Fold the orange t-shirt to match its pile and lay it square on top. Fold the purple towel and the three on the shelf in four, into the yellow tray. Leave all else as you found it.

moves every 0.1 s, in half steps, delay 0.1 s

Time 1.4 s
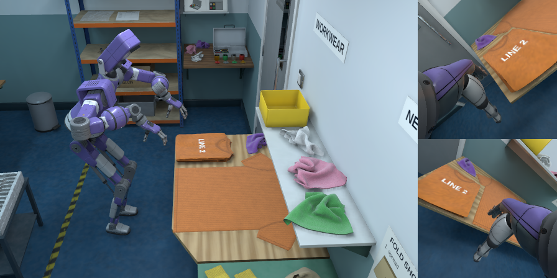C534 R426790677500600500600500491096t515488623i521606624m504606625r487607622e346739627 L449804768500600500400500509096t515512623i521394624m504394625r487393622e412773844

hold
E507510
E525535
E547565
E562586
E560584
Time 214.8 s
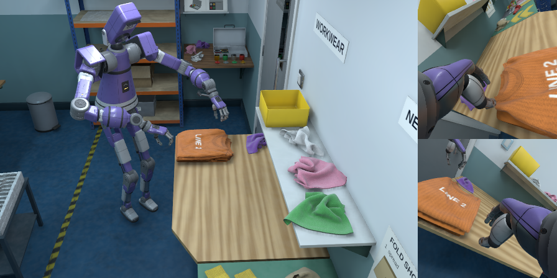C534 R440797682526597500597474500040t515519625i521574625m504574625r488575622e334735668 L519797751510599487440517578041t516481625i521426626m504425625r487425621e459749839

B501498504
B503496507
B507492514
B513486523
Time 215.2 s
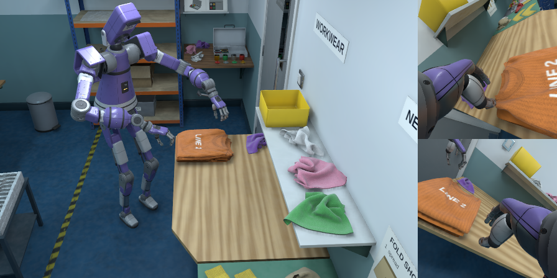C534 R442797682526597500597474502040t515519625i521574625m504574625r488575622e336735665 L519797752510599487438517577041t516481625i521426626m504425625r487425621e457749838

B518482531
B522477538
B525473545
B528470551
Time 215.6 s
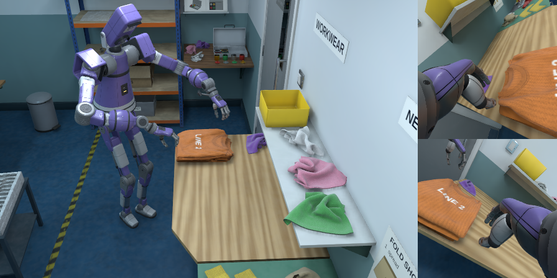C534 R450797679526597502596474510040t515519625i521574625m504574625r488575622e346735654 L521797755511599488432517571041t516481625i521426626m504425625r487425621e452749836

B531469556
B535466561
B536464564
B537463565
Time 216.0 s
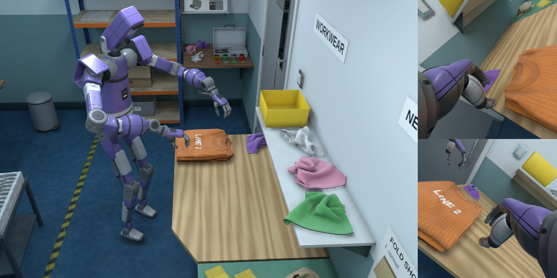C534 R463797676525597506594474523040t515519625i521574625m504574625r488575622e367735634 L523797762513599489423517561041t516481625i521426626m504425625r487425621e443749832

B537463565
B536464564
B535465562
B534466560
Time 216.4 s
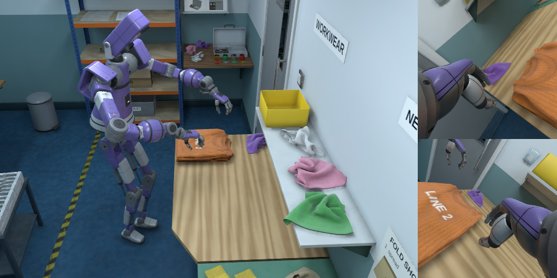C534 R483797675524597511588474540040t515519625i521574625m504574625r488575622e396735616 L526797770515599492413517546041t516481625i521426626m504425625r487425621e434749824

B532467557
B529470552
B526474547
B522477540
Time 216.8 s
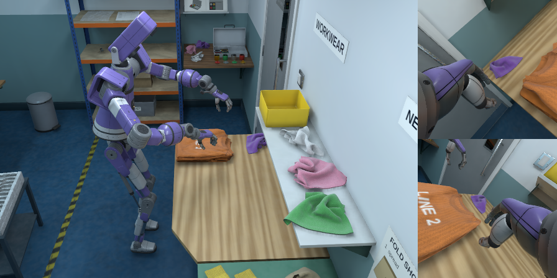C534 R502797677521597515579474556040t515519625i521574625m504574625r488575622e424735604 L527797779516599495406517529041t516481625i521426626m504425625r487425621e427749816

B518481533
B514485525
B510490518
B505494509
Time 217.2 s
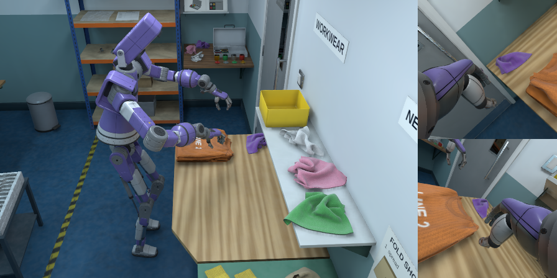C534 R512797681520597517573474564040t515519625i521574625m504574625r488575622e442735600 L526797784516599497403517519041t516481625i521426626m504425625r487425621e423749811

hold
hold
hold
hold
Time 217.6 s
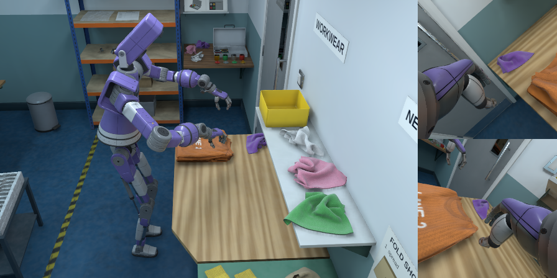C534 R514797681519597517572474565040t515519625i521574625m504574625r488575622e445735599 L526797785516599497403517517041t516481625i521426626m504425625r487425621e423749810

hold
R500498500 L500498500
R500496500 L500496500
Re504506494 Le502504506
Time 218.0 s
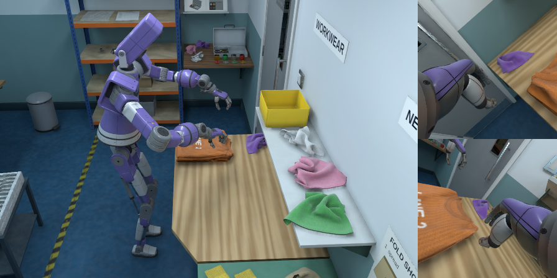C534 R514797681519597517572474565040t515519625i521574625m504574625r488575622e445735599 L526797785516599497403517517041t516481625i521426626m504425625r487425621e423749810

R500498500e506514488 L502498500e502510512
R500500500e508522484 L500500500500500500500e502514516
R502492500500500498500e510522484 Le502514518
Re510524484 Le504516520
